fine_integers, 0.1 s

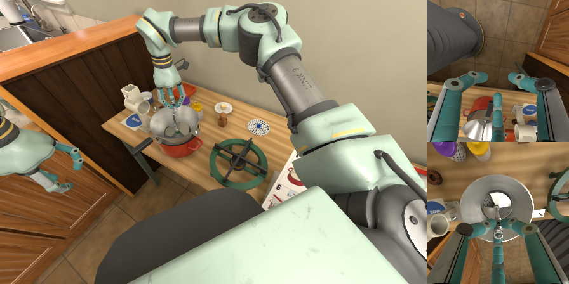R 599 -84 230, -1 -1 -100, -100 5 1, 10, tips 0 -12 146, 11 7 146, -12 7 146. L 400 245 249, 0 0 -100, 28 96 0, 43, tips 0 30 146, 25 -15 146, -26 -15 147. Base. Head -24 52. Camera 96 -28 604, 56 -25 -79, -41 -91 0
59874,-8431,23006,21526,-22736,12,995,0,-1205,14621,1086,688,14648,-1201,724,14619,40003,24494,24902,-4508,-31066,-42,4329,0,2982,14610,2545,-1477,14638,-2565,-1494,14673,0,0,0,-4193,9061

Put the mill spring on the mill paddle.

59774,-6982,22925,21500,-22859,-40,0,-100,-539,14319,87,332,14189,-25,64,13912,39993,24468,24911,-4508,-31060,-55,4317,0,2992,14609,2557,-1478,14632,-2571,-1506,14668,-1,3,2,-4188,9063
